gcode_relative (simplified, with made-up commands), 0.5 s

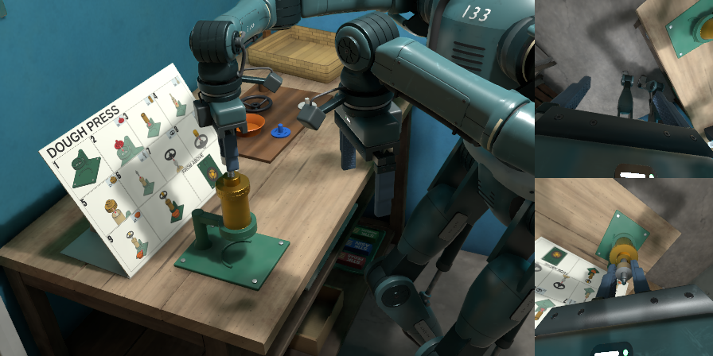R 529 8 225, 1 0 -100, -5 100 0, 25. L 376 225 275, 0 0 -100, 0 -100 0, 110. Base. Camera 660 873 767, -18 -81 -56, -96 27 -8

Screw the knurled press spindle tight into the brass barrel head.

T1 G91 G1 X-0.3 Y-0.4 Z0.0 A0.0 B0.0 C-49.1 S0.0
